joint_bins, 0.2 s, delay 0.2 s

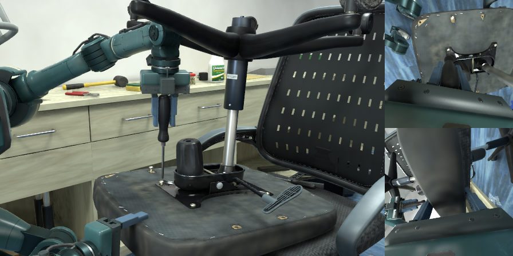R joints 18 52 -33 101 -45 28 7, 513 -163 609, 55 83 -9, -8 -6 -100, 73. L joints 114 0 -102 48 114 -106 -27, 538 34 807, -6 12 -99, 96 29 -2, 30. Torso joints 62. Camera 667 -841 988, -7 97 -22, 100 7 -1

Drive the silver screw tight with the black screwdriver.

128 128 128 128 128 128 128 145 130 128 124 129 132 131 212 0 128
